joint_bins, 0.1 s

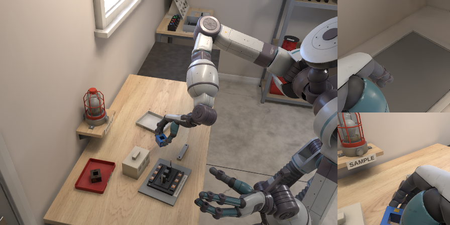R joints 134 27 -124 117 -125 89 -3, 735 -86 1006, 51 17 -84, 33 -94 0, 45, tips 21 23 153, 30 89 155, 6 89 155. L joints 39 17 27 130 32 -43 75, 679 423 1290, 83 -53 18, -48 -84 -27, 119, tips 21 13 152, 30 -130 154, 6 -130 154. Torso joints 465. Camera 906 928 1952, -15 -78 -61, -99 15 5

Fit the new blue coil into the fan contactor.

128 127 129 129 123 121 120 65 128 128 128 128 128 128 128 128 128 128 128 128 128 128 128 128 255 128 128 128 128 128 128 128 128 128 128
